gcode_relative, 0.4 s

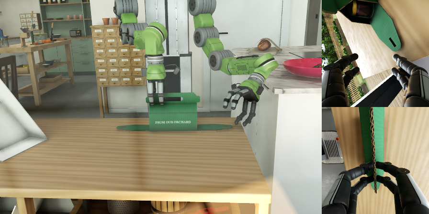R 627 23 105, 2 0 -100, 100 1 2, 0, tips 18 -8 142, 18 6 141, -18 7 142, -18 -8 142. L 648 315 65, 59 -51 -62, -40 48 -78, 80, tips 19 48 147, 18 -48 147, -18 -48 147, -18 48 147. Base. Camera 1745 181 419, -95 -12 -28, -12 99 -4

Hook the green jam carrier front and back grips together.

T1 G91 G1 X-0.4 Y-0.4 Z-6.6
T1 M100 (thumb) 0.0 -6.2 3.4
T1 M100 (index) 0.0 7.4 5.4
T1 M100 (middle) 0.0 7.5 6.2
T1 M100 (ring) 0.0 -8.7 7.4
T2 G91 G1 X0.0 Y0.0 Z0.0 A0.0 B0.0 C0.0 S80.2
